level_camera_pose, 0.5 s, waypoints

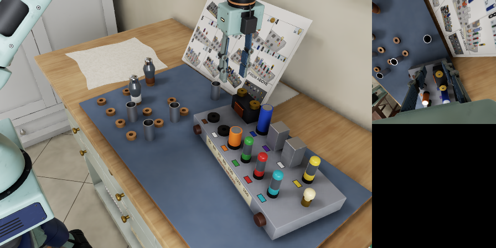R 129 436 719, 0 100 0, 92 0 40, 50. Base. Camera 600, 0 66 75, 100 0 0
R532609430500600500592500540050 B500500500

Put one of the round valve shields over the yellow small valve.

R524619448500600500592500540050
